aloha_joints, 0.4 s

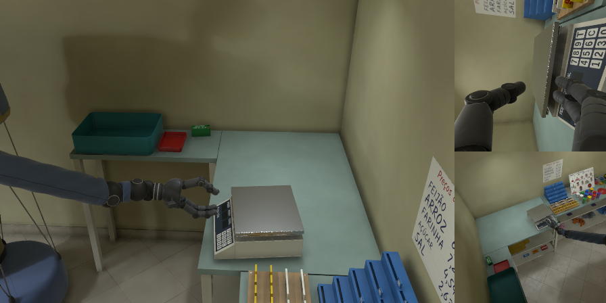R joints 79 44 -114 76 23 -27 -86, 1150 -361 178, 98 10 -14, -14 -1 -99, 54, tips 0 -20 173, 15 56 178, -15 56 178. Torso joints 749. Base. Camera 1292 -1579 1048, -7 87 -49, 100 7 -1
[1.384, 0.772, -1.983, 1.323, 0.407, -0.471, -1.508, 0.35, 0.000, -0.020, 0.173, 0.015, 0.056, 0.178, -0.015, 0.056, 0.178, 0.749, 0.000, 0.000, 0.000]

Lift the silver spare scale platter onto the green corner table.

[1.385, 0.772, -1.983, 1.323, 0.407, -0.471, -1.508, 0.12, 0.000, 0.016, 0.156, 0.015, 0.057, 0.178, -0.015, 0.057, 0.178, 0.749, 0.000, 0.000, 0.000]
